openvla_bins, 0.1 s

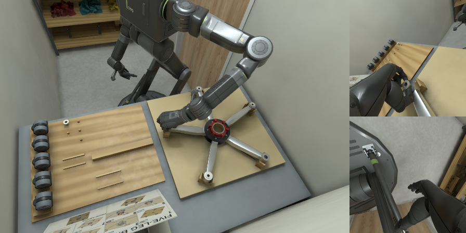R -326 -302 1691, 77 24 59, -60 -2 80, 96, tips 15 -12 123, 21 106 124, 4 106 125, -12 107 122, -28 104 102. L -36 46 1007, -17 54 82, 98 15 10, 3, tips 18 -33 107, 19 -57 108, 7 -45 63, -10 -43 56, -22 -42 51. Base. Camera 1776, 11 -54 -84

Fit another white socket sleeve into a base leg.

128 128 128 128 128 128 255 128 128 128 128 128 128 128 128 128 128 128 128 128 128 128 128 128 128 128 128 128 8 128 130 129 128 126 129 128 128 128 128 128 128 128 128 128 128 128 128
